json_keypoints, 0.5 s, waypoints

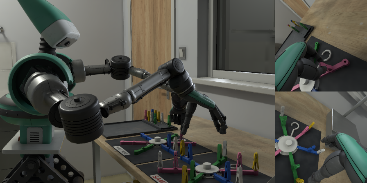R 522 -286 187, 0 0 -100, 100 0 0, 96, tips 15 -12 123, 21 106 124, 4 106 125, -13 107 122, -28 104 102. L 581 152 73, 0 4 -100, -21 -98 -4, 0, tips 15 -38 124, 16 -58 125, 7 -45 63, -10 -43 56, -22 -42 51. Base. Camera 187 -1243 441, 14 98 -13, 99 -14 -2
{"right": {"points": [522.1, -285.7, 307.1, 464.0, -285.7, 187.1, 580.0, -285.5, 187.1], "thumb": [14.9, -12.0, 123.1], "index": [21.1, 105.6, 124.2], "middle": [3.9, 106.3, 125.3], "ring": [-12.5, 106.7, 121.6], "little": [-28.2, 104.4, 102.2]}, "left": {"points": [580.4, 147.6, 192.5, 578.4, 142.5, 72.3, 582.7, 162.1, 73.0], "thumb": [15.1, -38.0, 123.6], "index": [15.8, -58.2, 125.0], "middle": [6.7, -44.9, 62.8], "ring": [-10.3, -42.8, 55.6], "little": [-21.9, -41.6, 51.0]}, "base": [0.0, 0.0, 0.000]}

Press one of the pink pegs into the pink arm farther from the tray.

{"right": {"points": [524.1, -284.7, 306.7, 466.0, -285.0, 186.8, 582.0, -284.9, 186.7]}, "left": {"points": [580.2, 148.7, 192.6, 577.1, 141.4, 72.3, 581.9, 163.8, 73.0], "thumb": [15.1, -34.6, 124.0], "index": [15.2, -61.1, 125.6], "middle": [6.6, -44.8, 62.6], "ring": [-10.4, -43.1, 55.2], "little": [-20.8, -39.9, 52.8]}, "base": [0.2, 0.0, 0.000]}
